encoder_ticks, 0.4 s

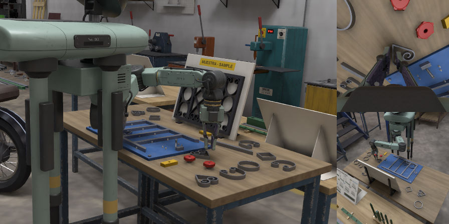R joints -36 101 79 122 -105 -94 51, 579 -178 896, 0 0 -100, -66 75 0, 13. Torso joints 618. Base. Camera -737 -1017 1359, 76 61 -22, 63 -78 4
1640,3192,2944,3440,854,981,2629,13,618,0,0,2048

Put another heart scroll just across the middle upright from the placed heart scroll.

1637,3174,2982,3452,889,1006,2628,13,619,0,0,2048
